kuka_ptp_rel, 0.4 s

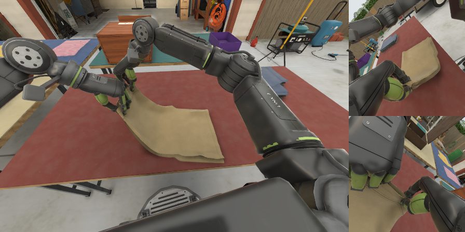R joints 94 13 -75 73 96 -70 -12, 533 63 944, 1 -1 -100, 32 95 -1, 0, tips 20 41 124, 22 55 127, 8 51 125, -13 47 122, -28 49 109. L joints 85 47 -64 109 112 -75 -25, 405 91 947, 0 -7 -100, -3 100 -7, 2, tips 13 -35 124, 21 -52 126, 4 -52 126, -13 -48 122, -28 -49 109. Torso joints 279. Base. Head -14 50. Camera 98 -18 1243, 62 -16 -77, -24 -97 0

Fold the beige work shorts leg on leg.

R: PTP_REL {A1 0.15, A2 0.49, A3 0.19, A4 0.48, A5 0.17, A6 -0.28, A7 0.07}
L: PTP_REL {A1 0.50, A2 -0.53, A3 -0.06, A4 0.02, A5 -0.14, A6 -0.17, A7 0.71}
L: GRIP(0.0)
